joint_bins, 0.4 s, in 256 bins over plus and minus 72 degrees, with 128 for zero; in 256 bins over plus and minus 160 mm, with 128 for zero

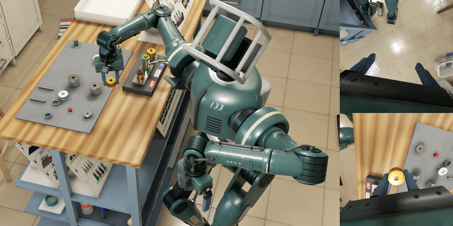R joints 90 112 -79 129 -84 98 -48, 242 -456 158, 1 0 -100, 91 -42 1, 40. L joints -26 128 45 123 125 -83 53, 343 236 257, 0 0 -100, 0 100 0, 110. Torso joints 403. Base. Camera 899 909 1485, -40 -58 -71, -82 57 0

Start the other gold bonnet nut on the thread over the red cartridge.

128 128 128 128 128 128 128 71 128 128 128 128 128 128 128 255 128 128 128 123
